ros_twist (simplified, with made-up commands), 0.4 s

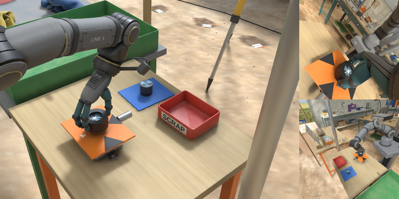R 466 92 79, 0 0 -100, -91 -40 0, 55, tips 14 5 104, 18 73 105, 3 73 106. Base. Camera 332 -520 616, 32 72 -61, 92 -40 1

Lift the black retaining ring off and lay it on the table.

twist: {linear: {x: 0.000, y: -0.001, z: 0.001}, angular: {x: 0.00, y: 0.00, z: -0.15}}
gripper: {position: 0.066}
thumb: {thumb_x: -0.001, thumb_y: -0.011, thumb_z: 0.000}
index: {index_x: 0.000, index_y: 0.011, index_z: 0.000}
middle: {middle_x: 0.000, middle_y: 0.008, middle_z: 0.000}
cmd_vel: {linear: {x: 0.000, y: 0.000}, angular: {z: 0.000}}
